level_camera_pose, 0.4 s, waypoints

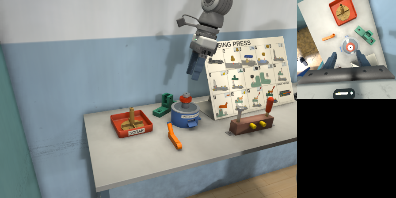R 146 220 704, -25 97 -5, -7 4 100, 60. Camera 408, 0 40 91, 100 0 0
R536555426475597495493504600060

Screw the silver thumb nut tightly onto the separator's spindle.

R539549424456588485473503596070
